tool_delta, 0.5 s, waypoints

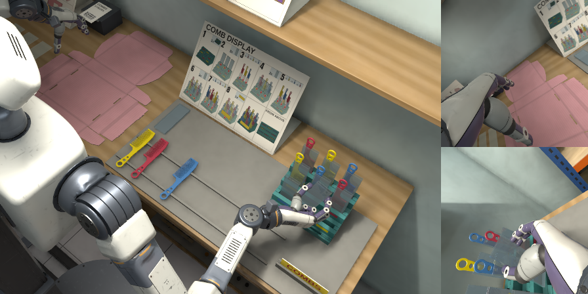R 324 1104 638, 61 0 79, 77 23 -59, 46, tips 15 14 124, 24 76 125, 7 76 125, -10 42 56, -22 42 51. L -425 978 1102, 0 100 0, -61 0 -79, 96, tips 15 12 123, 21 -106 124, 4 -106 125, -13 -107 122, -28 -104 102. Camera 1272, 4 81 58, 100 -4 0

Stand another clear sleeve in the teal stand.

R490509500500499500485t501514498i499492498m500493498r500499501l500500500 L500499500
